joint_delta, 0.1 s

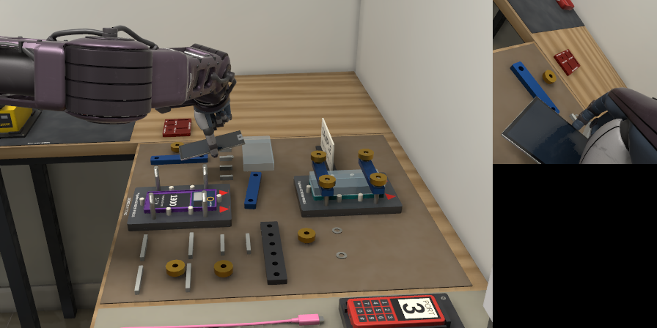R joints 92 47 -108 100 102 -36 -34, 516 -96 79, 15 -1 -99, 26 97 3, 34, tips 13 6 105, 13 70 105, 5 36 57, -8 35 52, -18 34 47. Torso joints 618. Base. Camera 190 -968 537, 36 80 -48, 91 -42 -2

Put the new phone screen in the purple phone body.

R540551493567476478556485t500505500i500495500m500500500r500500500l500500500 B500500500
